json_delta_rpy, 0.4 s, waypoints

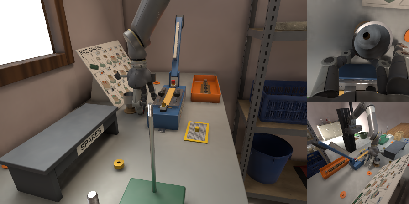R 620 -310 25, 0 0 -100, -13 -99 0, 12, tips 0 -19 175, 30 109 169, 0 16 177, -30 110 169. Base. Camera 482 397 356, 11 -91 -39, -99 -11 -4

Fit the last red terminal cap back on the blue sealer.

{"arm": {"position": {"x": -1.0, "y": 0.6, "z": 17.4}, "rotation": {"roll": 0.0, "pitch": 0.1, "yaw": 0.0}, "grip": 0.00, "thumb": {"thumb_x": 0.0, "thumb_y": 5.7, "thumb_z": -1.9}, "index": {"index_x": 0.0, "index_y": -9.4, "index_z": 4.4}, "middle": {"middle_x": 0.0, "middle_y": -9.7, "middle_z": -3.1}, "ring": {"ring_x": 0.0, "ring_y": -2.8, "ring_z": 1.6}}}
